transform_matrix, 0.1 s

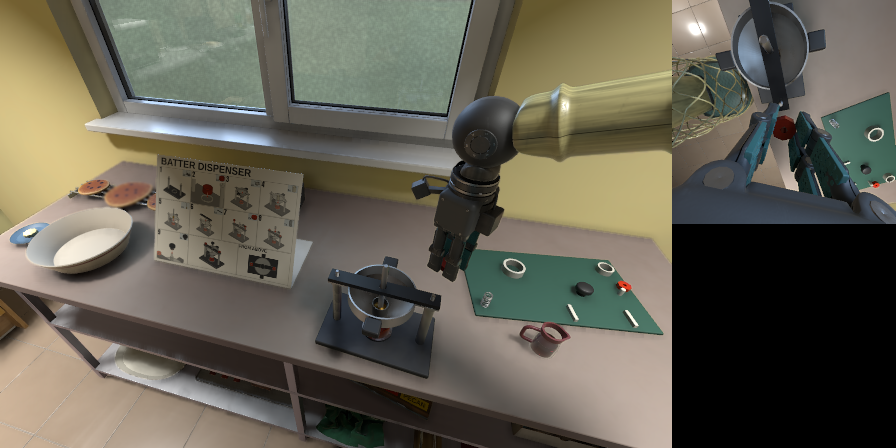R 561 -24 269, 1 -1 -100, 89 -45 1, 25. Base. Camera 131 30 663, 73 26 -63, 34 -94 0
matrix: 0.454 0.891 0.006 0.561 0.891 -0.454 -0.007 -0.024 -0.004 0.009 -1.000 0.269; gripper: 0.025
base: 0.000 0.000 0.000

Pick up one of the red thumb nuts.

matrix: 0.414 0.910 0.003 0.559 0.910 -0.414 0.001 -0.016 0.002 0.002 -1.000 0.255; gripper: 0.000
